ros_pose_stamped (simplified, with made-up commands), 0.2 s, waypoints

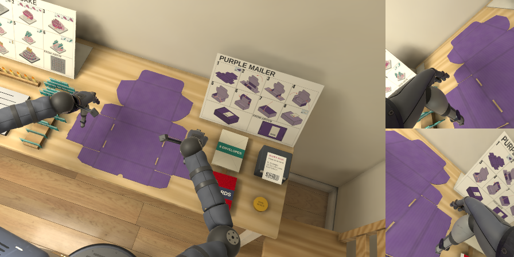R 638 -210 67, -10 0 -99, 99 0 -10, 96, tips 15 -12 123, 21 106 124, 4 106 125, -13 107 122, -28 104 102. L 635 204 97, -9 0 -100, -100 0 9, 96, tips 15 12 123, 21 -106 124, 4 -106 125, -13 -107 122, -28 -104 102. Base. Camera 130 -278 1265, 44 6 -89, 31 -95 9
right_pose: {position: {x: 0.6383, y: -0.2105, z: 0.0672}, orientation: {x: -0.705, y: -0.707, z: 0.037, w: 0.034}}
right_gripper: {position: 0.0960}
right_thumb: {thumb_x: 0.0149, thumb_y: -0.0120, thumb_z: 0.1231}
right_index: {index_x: 0.0211, index_y: 0.1057, index_z: 0.1242}
right_middle: {middle_x: 0.0040, middle_y: 0.1063, middle_z: 0.1253}
right_ring: {ring_x: -0.0125, ring_y: 0.1067, ring_z: 0.1216}
right_little: {little_x: -0.0282, little_y: 0.1044, little_z: 0.1022}
left_pose: {position: {x: 0.6349, y: 0.2037, z: 0.0971}, orientation: {x: 0.705, y: -0.708, z: -0.034, w: 0.032}}
left_gripper: {position: 0.0960}
left_thumb: {thumb_x: 0.0151, thumb_y: 0.0120, thumb_z: 0.1231}
left_index: {index_x: 0.0211, index_y: -0.1057, index_z: 0.1242}
left_middle: {middle_x: 0.0040, middle_y: -0.1062, middle_z: 0.1253}
left_ring: {ring_x: -0.0125, ring_y: -0.1069, ring_z: 0.1215}
left_little: {little_x: -0.0281, little_y: -0.1044, little_z: 0.1022}
base: {forward: 0.0000, left: 0.0000, turn_left: 0.000}

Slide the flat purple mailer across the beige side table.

right_pose: {position: {x: 0.6379, y: -0.2108, z: 0.0600}, orientation: {x: -0.706, y: -0.707, z: 0.037, w: 0.034}}
left_pose: {position: {x: 0.6369, y: 0.2218, z: 0.0650}, orientation: {x: 0.708, y: -0.704, z: -0.034, w: 0.036}}
